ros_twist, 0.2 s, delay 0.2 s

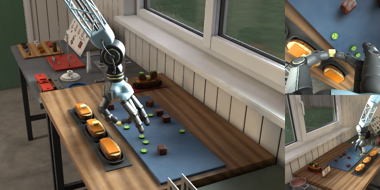R 718 -54 61, 5 -5 -100, 66 -75 7, 14, tips 0 -21 158, 30 100 175, 0 16 160, -30 98 175. Base. Camera 126 -1288 800, 44 79 -42, 87 -49 0

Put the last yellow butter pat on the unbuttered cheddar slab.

twist: {linear: {x: -0.128, y: -0.150, z: 0.024}, angular: {x: 0.02, y: 0.01, z: 1.10}}
gripper: {position: 0.000}
thumb: {thumb_x: 0.000, thumb_y: 0.000, thumb_z: 0.000}
index: {index_x: 0.000, index_y: 0.000, index_z: 0.000}
middle: {middle_x: 0.000, middle_y: 0.000, middle_z: 0.000}
ring: {ring_x: 0.000, ring_y: 0.000, ring_z: 0.000}
cmd_vel: {linear: {x: 0.000, y: 0.000}, angular: {z: 0.00}}
